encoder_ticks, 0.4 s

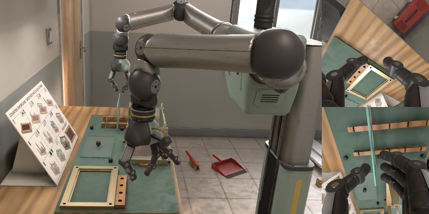R joints 126 52 -139 86 -72 22 -61, 551 -449 206, -1 1 -100, -100 1 1, 16, tips 0 -18 145, 23 16 146, 0 16 146, -23 16 146. L joints 128 65 -127 114 -82 13 -11, 457 384 219, 0 -1 -100, 82 57 0, 26, tips 0 23 145, 23 -102 129, 0 -21 146, -23 -99 132. Torso joints 791. Base. Camera 476 1161 656, -7 -95 -32, -100 6 5
3476,2642,472,3028,1225,2303,1351,16,0,-18,145,23,16,146,0,16,146,-23,16,146,3509,2791,606,3343,1111,2200,1925,26,0,23,145,23,-102,129,0,-21,146,-23,-99,132,791,0,0,2048

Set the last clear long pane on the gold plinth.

3414,2656,520,2998,1225,2266,1328,16,0,-17,145,23,15,147,0,16,146,-23,17,146,3508,2791,606,3343,1111,2199,1925,26,0,22,145,23,-102,129,0,-22,146,-23,-103,128,792,0,0,2048
